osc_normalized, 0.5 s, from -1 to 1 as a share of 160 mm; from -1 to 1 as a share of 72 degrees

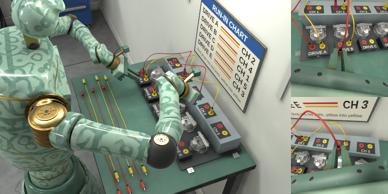R 616 -132 198, 71 19 -68, 31 -95 6, 11. L 464 147 111, 72 -19 -67, -31 -95 -7, 11. Base. Camera 124 -855 1052, 25 66 -71, 94 -35 0

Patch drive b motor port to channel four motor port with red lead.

[0.094, 0.088, -0.315, 0.060, -0.048, -0.048, 1.00, 0.033, -0.035, -0.092, -0.060, -0.043, 0.041, 1.00, 0.000, 0.000, 0.000]
